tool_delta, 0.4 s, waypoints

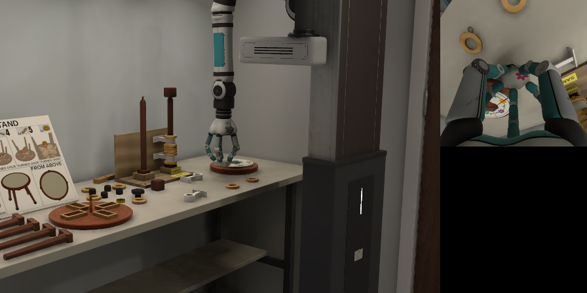R 15 427 2167, 0 100 0, -77 0 64, 44, tips 0 -30 145, 27 -9 146, 19 27 146, -16 22 145, -27 -9 146. Camera 1260, 0 17 98, 100 -1 0

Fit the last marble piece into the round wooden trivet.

R389549500500500504485t500506497i487504494m494489496r507492496l512504494
